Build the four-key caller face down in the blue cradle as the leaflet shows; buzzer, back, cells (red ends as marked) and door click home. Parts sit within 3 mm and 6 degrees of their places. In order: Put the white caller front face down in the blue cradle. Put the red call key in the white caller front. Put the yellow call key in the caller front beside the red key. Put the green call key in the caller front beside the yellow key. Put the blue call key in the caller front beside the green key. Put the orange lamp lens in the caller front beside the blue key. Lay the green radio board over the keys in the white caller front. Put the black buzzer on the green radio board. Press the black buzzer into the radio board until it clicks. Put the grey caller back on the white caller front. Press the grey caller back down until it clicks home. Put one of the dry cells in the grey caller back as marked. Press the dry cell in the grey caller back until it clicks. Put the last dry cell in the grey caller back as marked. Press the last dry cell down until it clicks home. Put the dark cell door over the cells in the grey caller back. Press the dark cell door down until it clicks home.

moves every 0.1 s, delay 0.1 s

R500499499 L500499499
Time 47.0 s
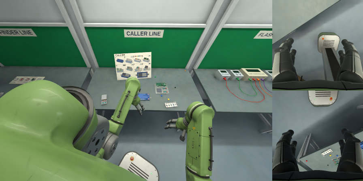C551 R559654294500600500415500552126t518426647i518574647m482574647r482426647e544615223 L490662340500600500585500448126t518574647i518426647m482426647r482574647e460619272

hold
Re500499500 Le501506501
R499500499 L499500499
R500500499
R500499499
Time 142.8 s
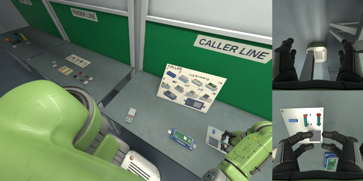C551 R633668278499600500447500415020t518482631i518518630m482518630r482482631e570623235 L372662316500600500561500579126t518574647i518426647m482426647r482574647e437617280

R557500487499500497500
R556501487499500497500
R556502487499500497500
R555505487499500497500
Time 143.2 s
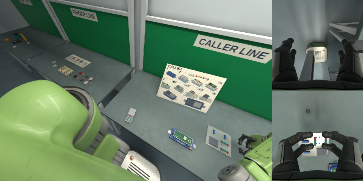C551 R656668273501600498447499415020t518482631i518518630m482518630r482482631e586618239 L372662316500600500561500579126t518574647i518426647m482426647r482574647e437617280

R548509488
R538514491500500497500
R524516495
R511515498
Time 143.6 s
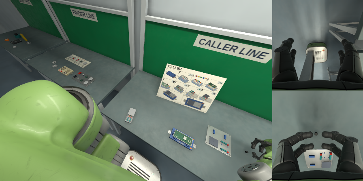C551 R673672269503600497447499415021t518482631i518518630m482518630r482482631e600611241 L371662316500600500561500579126t518574647i518426647m482426647r482574647e436617280

R503509500
hold
hold
hold
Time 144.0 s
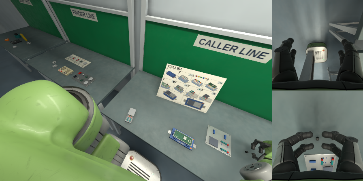C551 R677676268504600497447500415021t518482631i518518630m482518630r482482631e603611241 L371662316500600500561500579126t518574647i518426647m482426647r482574647e437617280

hold
hold
R499499500
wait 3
R499505500
R499511500
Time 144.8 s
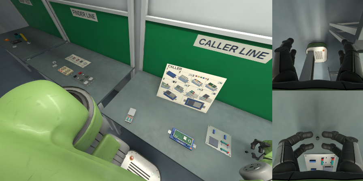C551 R677676268505600498447500415021t518482631i518518630m482518630r482482631e602611241 L371662316500600500561500579126t518574647i518426647m482426647r482574647e437617280

R499515500
R500514499
R499512499
R499509499
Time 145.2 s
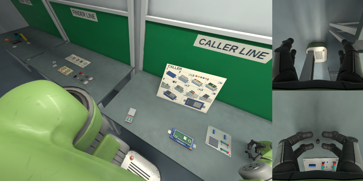C551 R676682269504600497447500415021t518482631i518518630m482518630r482482631e603612241 L371662316500600500561500579126t518574647i518426647m482426647r482574647e437617280

R500505500
R500503500
hold
R499500499
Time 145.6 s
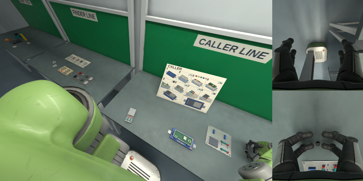C551 R677685269505600497447500415021t518482631i518518630m482518630r482482631e603613241 L371662316500600500561500579126t518574647i518426647m482426647r482574647e437617280

hold
hold
Rt500503500i500498500m500498500r500503500
Rt500506500i500495500m500495500r500505500
Rr500505500
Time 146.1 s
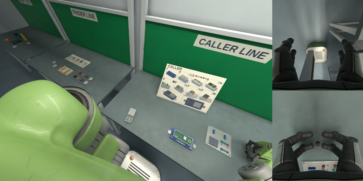C551 R676685269505600498447500415020t518482631i518518630m482518630r482482631e603613241 L371662316500600500561500579126t518574647i518426647m482426647r482574647e437617280

Rt500504500i500495500m500495500r500505500
Rt500503500i500495500m500495500r500505500
Rt500503500i500495500m500495500r500505500
Rt500503500i500495500m500495500r500505500
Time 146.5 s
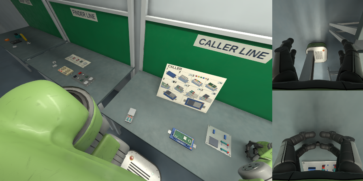C551 R676685269505600498447500415007t518488631i518512630m482512630r482488631e603613241 L371662316500600500561500579126t518574647i518426647m482426647r482574647e437617280

Rt500504500i500495500m500500499r500500499
Rt500504500i500495500m500500499r500500499
Rt500504500
R500498499t500500499i500498499m500497499r500503499
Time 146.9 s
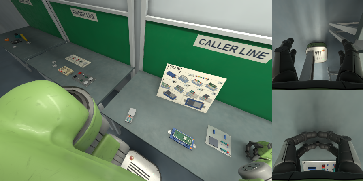C551 R676685269505600498447500415000t518493631i518506631m482511631r482489631e603613241 L371662316500600500561500579126t518574647i518426647m482426647r482574647e437617280

R499491499t500500498i500497497m500496498r500504498
R498481500t500501498m500495498r500505498
R493467501i500497498
R485460502
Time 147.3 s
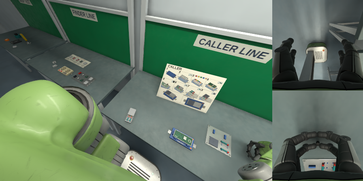C551 R676681269505600498447501415000t518492630i518505630m482511631r482489631e602613241 L371662316500600500561500579126t518574647i518426647m482426647r482574647e437617280

R470466505
R456478508m500495498
R447490509
R445496510
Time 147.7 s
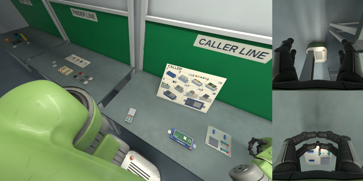C551 R665668271506600498447501415000t518492630i518505630m482511631r482489631e592615240 L371662316500600500561500579126t518574647i518426647m482426647r482574647e437617280

R444501511
R444501511
R445501511
R445500511
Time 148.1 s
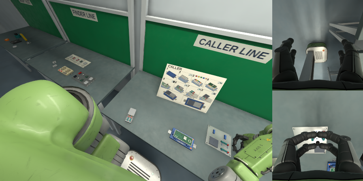C551 R643667276506600498447501415000t518492630i518505630m482511631r482489631e576622237 L372662316500600500561500579126t518574647i518426647m482426647r482574647e437617280

R444501511
R444501510
R444501509
R444501507
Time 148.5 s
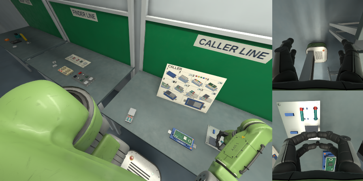C551 R623667280506600498447501415000t518492630i518505630m482511631r482489631e561625233 L372662316500600500561500579126t518574647i518426647m482426647r482574647e437617280

R445501505
R446502503
R452508501
R463515500
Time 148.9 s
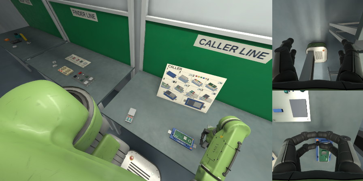C551 R598667283506600498447501415000t518492630i518505630m482511631r482489631e550627226 L372662316500600500561500579126t518574647i518426647m482426647r482574647e437617280

R478518499
R491516499e496505495
R498510499e499501498
hold
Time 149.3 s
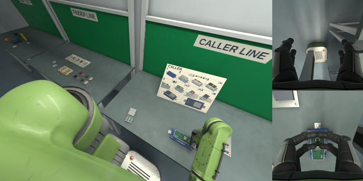C551 R587674283505600497447501415000t518492630i518505630m482511631r482489631e546631221 L372663316500600500561500579126t518574647i518426647m482426647r482574647e437617280

hold
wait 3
R501500499
hold
R501500499
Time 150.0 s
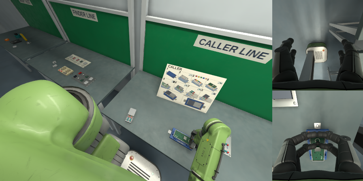C551 R587675283505600497447500415000t518492630i518505630m482511631r482489631e546631221 L372663316500600500561500579126t518574647i518426647m482426647r482574647e437617280

Ri500498499
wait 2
R500503499497500496500
R501505500494500491500
R500505500494500491500
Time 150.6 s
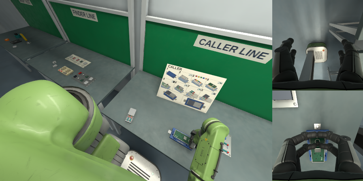C551 R587676283508599495447500415000t518492630i518505630m482511631r482489631e546631221 L372663316500600500561500579126t518574647i518426647m482426647r482574647e437617280

R500503500497500494500
R499502500
R499501500
R500501500502500504500
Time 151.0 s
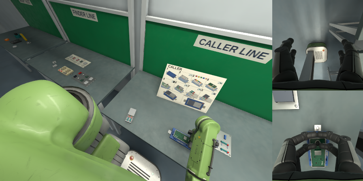C551 R588677283516598490447500415000t518492630i518505630m482511631r482489631e546631221 L372663316500600500561500579126t518574647i518426647m482426647r482574647e437617280

R501502499505500508500
R502502498505500509500
R502502497504500507500
hold
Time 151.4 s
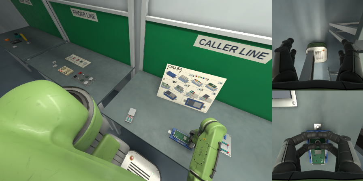C551 R587677284506600496447500415000t518492630i518505630m482511631r482489631e546632221 L372663316500600500561500579126t518574647i518426647m482426647r482574647e437617280

R501501499501500501500t500501499
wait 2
R501501499
R502502499
hold
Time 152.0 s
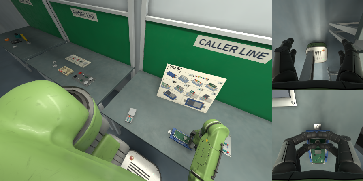C551 R588678283504600497447500415000t518492630i518505630m482511631r482489631e546632221 L372663316500600500561500579126t518574647i518426647m482426647r482574647e437617280

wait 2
Ri500499499m500496498
R501501499500500500500t500497500i500504500m500499499r500501499
Rt500494501i500508501m500503500r500497500
Rt500493501i500509501m500504500r500495500
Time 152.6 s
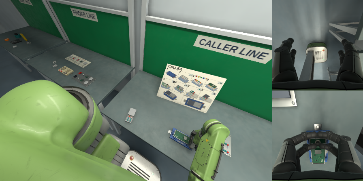C551 R588678283504600497447500415000t518492630i518506630m482511631r482489631e546632221 L372663316500600500561500579126t518574647i518426647m482426647r482574647e437617280

Rm500505500r500495500
R500500499m500502500r500497500
Rr500499500
hold
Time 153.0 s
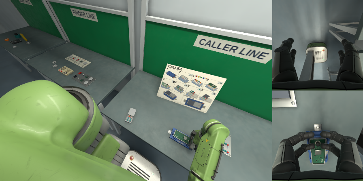C551 R588678283504600497447500415014t518485631i518515631m482516631r482484631e546632221 L372663316500600500561500579126t518574647i518426647m482426647r482574647e437617280

R500498499
R501495499
R501493500
R500492499
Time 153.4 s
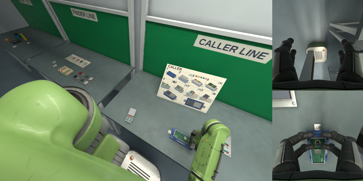C551 R588677283504600497447500415015t518485631i518515631m482515631r482484631e546632221 L372663316500600500561500579126t518574647i518426647m482426647r482574647e437617280

R500494499
hold
hold
hold
R501500499501500502500t500506500i500495500m500495500r500505500
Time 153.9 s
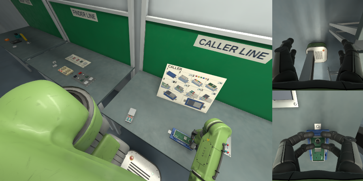C551 R588675283504600497447500415015t518485631i518515631m482515631r482484631e546631221 L372663316500600500561500579126t518574647i518426647m482426647r482574647e437617280

R501500499502500503500
R501502498502500503500i500495500m500495500r500505500
R501504498502500502500t500504500i500495500m500495500r500505500
R500505499501500502500i500495500m500495500r500505500
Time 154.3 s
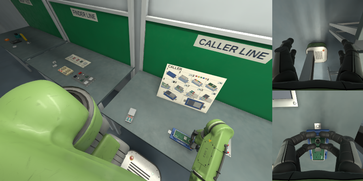C551 R588675283501600499447500415005t518490631i518511631m482511631r482489631e546631221 L372663316500600500561500579126t518574647i518426647m482426647r482574647e437617280

R500506499t500504500i500495500m500495500r500505500
R500507499t500500499i500499499m500499499r500501499
R500507498t500507495i500489493m500490493r500510493
R500509498t500504497i500493496m500494497r500506497
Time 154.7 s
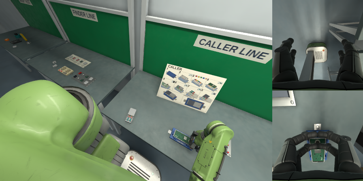C551 R588678283500600500447500415000t518493631i518507631m482507631r482493631e546632221 L372663316500600500561500579126t518574647i518426647m482426647r482574647e437617280

R500511498t500506497i500490495m500491496r500509496
R500513498t500501500i500497499m500497501r500502501
R500516497t500501499i500498499m500497501
R500518497t500501499r500501502
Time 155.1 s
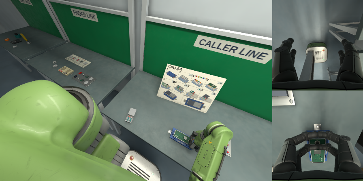C551 R588679284500600501447501415000t518494630i518505630m482506627r482495627e547633221 L372663317500600500561500579126t518574647i518426647m482426647r482574647e438617281

R500518497m500498502
R500518497t500501499
Ri500498498r500501504
Rm500498504
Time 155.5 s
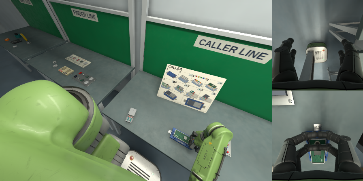C551 R589680284499600503447502415000t518493630i518506631m482507625r482494625e547634221 L372663317500600500561500579126t518574647i518426647m482426647r482574647e438618281

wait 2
R501507498t500500499i500499499m500500504r500499505
R501497498t500495500i500505500m500505505r500494505
R501488499t500490501i500511501m500512505r500488505
R502479500t500490501i500512501m500513503r500487504
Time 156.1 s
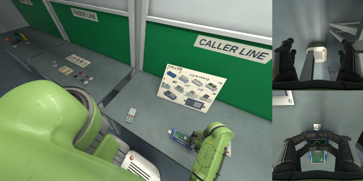C551 R588679284499600502447501415000t518492630i518506630m482506626r482494626e547633221 L372663317500600500561500579126t518574647i518426647m482426647r482574647e438617281

R501476500
R500479499m500504500
R500486499m500501500r500499500
R500491499
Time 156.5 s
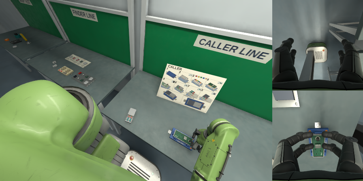C551 R588670283500600500447500415021t518482631i518518631m482519630r482481631e547629222 L372662316500600500561500579126t518574647i518426647m482426647r482574647e437617280

Rm500499500
Rt500501500i500499500r500501500
hold
hold
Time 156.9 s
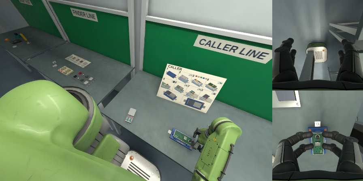C551 R588668283500600500447500415021t518482631i518518631m482519630r482481631e547627222 L372663316500600500561500579126t518574647i518426647m482426647r482574647e437617280

R493500503500497500500t500497500i500503500m500503500r500497500
R484500508500493500500t500491500i500509500m500508500r500491500
R472500515500487500500t500486501i500514501m500513501r500486501
R463500520501482500500t500486504i500515505m500515505r500485505
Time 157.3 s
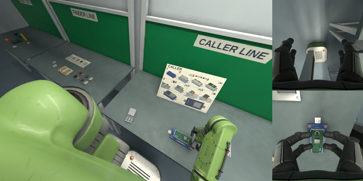C551 R583668286500600500453500412031t518476631i518523631m482523630r482476631e547627222 L372663316500600500561500579126t518574647i518426647m482426647r482574647e437617280

R456500523501478500500r500490505
R453499525500476501500
R451499527500475501500t500499501
R451500527501475501500m500500501
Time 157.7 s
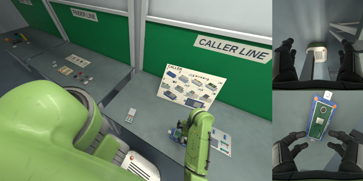C551 R565668296500600499483499401055t518464635i518535636m482536635r482464636e546627224 L372663316500600500561500579126t518574647i518426647m482426647r482574647e437617280

R451500527501475501500
R451500526501475501500
R450499527501475501500
R450499527500475501500
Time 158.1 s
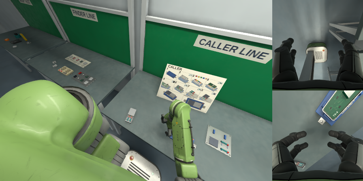C551 R544668307500600500519500402055t518464635i518536636m482536636r482464636e544626232 L372663316500600500561500579126t518574647i518426647m482426647r482574647e437617280

R451499527500475501500
R451499527501475501500
R451499527501475501500
R451499527501475501500
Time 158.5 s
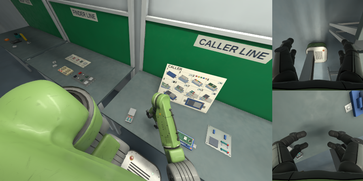C551 R526668317501600499548499413055t518464635i518536636m482536636r482464636e539624244 L372663316500600500561500579126t518574647i518426647m482426647r482574647e437617280

R450500527501475501500
R450500527501475501500
R452502526501475501500
R454505525501476502500
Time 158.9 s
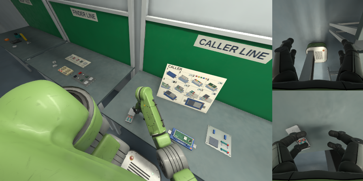C551 R503669330501600499579498439055t518464635i518536636m482536636r482464636e530619257 L372663316500600500561500579126t518574647i518426647m482426647r482574647e438617280

R461510522501480502500
R469513517501484501500
R482515510501490501500
R492513504
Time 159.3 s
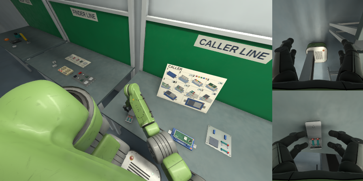C551 R488673338501600498593499462055t518464635i518536636m482536636r482464636e521614268 L372663316500600500561500579126t518574647i518426647m482426647r482574647e438617280

R499508501
hold
R501500499
R500500499501500500500
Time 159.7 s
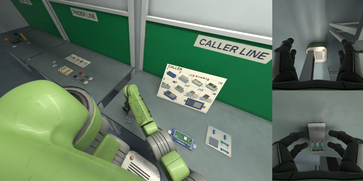C551 R487676339500600499593500464055t518464635i518536636m482536636r482464636e520615269 L372663316500600500561500579126t518574647i518426647m482426647r482574647e438617280

hold
R500500499
R500505499
R500510499
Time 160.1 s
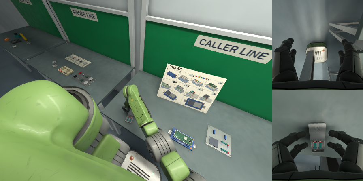C551 R487677339500600500593500464055t518464635i518536636m482536636r482464636e520615269 L372663316500600500561500579126t518574647i518426647m482426647r482574647e438617280

R500514499
R500514499
R500512499
R501509499
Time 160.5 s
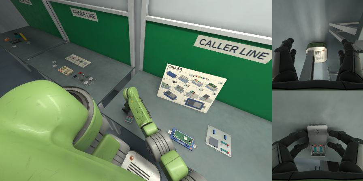C551 R487683339500600499593500464055t518464635i518536636m482536636r482464636e519616269 L372663316500600500561500579126t518574647i518426647m482426647r482574647e438617280

R501506499
hold
R500500499
hold
hold
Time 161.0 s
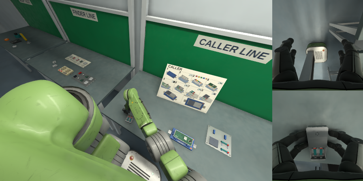C551 R487685339500600500593500464055t518464635i518536636m482536636r482464636e519617269 L372663316500600500561500579126t518574647i518426647m482426647r482574647e438617280

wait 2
Rt500502498i500497496m500498496r500503496
Rt500505495i500495495m500495495r500505495
Rr500505496
Rt500501499i500501500m500501500r500499500
Rt500501503i500495500m500495500r500505500
Rt500505502i500489498m500489498r500510498
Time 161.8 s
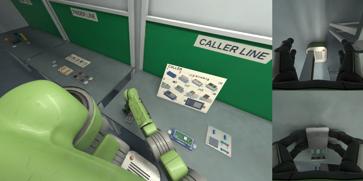C551 R487685339500600500593500464050t518467632i518533632m482533632r482467632e519617269 L372663316500600500561500579126t518574647i518426647m482426647r482574647e438617280

R500498499t500508500i500485496m500485496r500514496
R501490499t500509498i500487496
R502480498500501500500m500488496
R510470493500504500500
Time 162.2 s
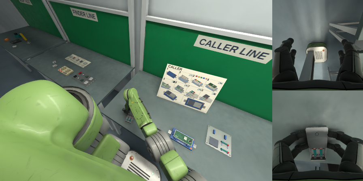C551 R487684339500600500593500464047t518468635i518531632m482531632r482468632e519617269 L372663316500600500561500579126t518574647i518426647m482426647r482574647e438617280

R521466487500509500500
R533470480500517500500
R542478475499524500500
R548487473499527500500
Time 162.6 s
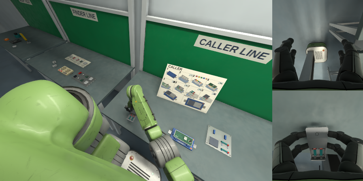C551 R494671335499600501588501452047t518468635i518531632m482531632r482468632e525618263 L372663316500600500561500579126t518574647i518426647m482426647r482574647e438617280

R550493472499528500500
R550498472499528499500
R550499472499527499500
R550500472499527499500
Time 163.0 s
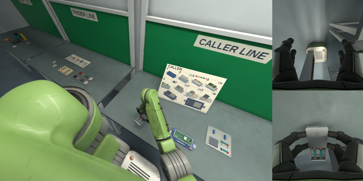C551 R514668324499600501563502422047t518468635i518531632m482531632r482468632e534623251 L372663316500600500561500579126t518574647i518426647m482426647r482574647e437617280

R550501471499528500500
R550501471499528500500
R550500472499527500500
R551500472498527499500
